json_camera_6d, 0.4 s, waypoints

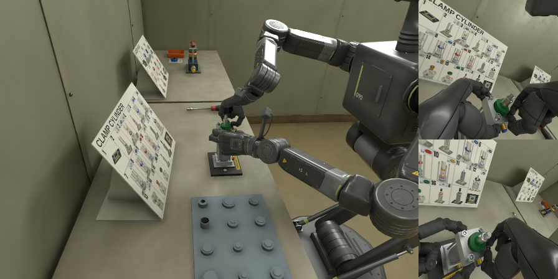R 75 -50 965, -2 85 52, -73 -37 57, 0, tips 17 36 106, 19 57 106, 7 43 69, -9 41 61, -21 40 56. L 58 -22 924, -9 -21 97, 100 -3 8, 52, tips 15 -14 124, 23 -81 125, 6 -81 125, -10 -43 56, -22 -42 51. Base. Camera 614, 2 -85 -53
{"right": {"position": [0.075, -0.050, 0.965], "rotation": [-0.680, 0.370, -0.633, -0.733, -0.368, 0.572], "gripper": 0.000, "thumb": [0.017, 0.036, 0.106], "index": [0.019, 0.057, 0.106], "middle": [0.007, 0.043, 0.069], "ring": [-0.009, 0.041, 0.061], "little": [-0.021, 0.040, 0.056]}, "left": {"position": [0.058, -0.022, 0.924], "rotation": [-0.009, -0.978, -0.209, 0.996, -0.026, 0.083], "gripper": 0.052, "thumb": [0.015, -0.014, 0.124], "index": [0.023, -0.081, 0.125], "middle": [0.006, -0.081, 0.125], "ring": [-0.010, -0.043, 0.056], "little": [-0.022, -0.042, 0.051]}, "base": [0.000, 0.000, 0.000]}

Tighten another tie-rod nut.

{"right": {"position": [0.076, -0.048, 0.965], "rotation": [-0.890, 0.226, -0.396, -0.455, -0.480, 0.750], "gripper": 0.001, "thumb": [0.017, 0.035, 0.105], "index": [0.019, 0.059, 0.106], "middle": [0.007, 0.043, 0.070], "ring": [-0.009, 0.041, 0.062], "little": [-0.021, 0.040, 0.056]}, "left": {"position": [0.058, -0.021, 0.924], "rotation": [-0.008, -0.978, -0.210, 0.996, -0.026, 0.082], "gripper": 0.037, "thumb": [0.017, -0.051, 0.114], "index": [0.022, -0.061, 0.122], "middle": [0.007, -0.063, 0.120], "ring": [-0.010, -0.042, 0.056], "little": [-0.021, -0.041, 0.051]}, "base": [0.000, 0.000, 0.000]}
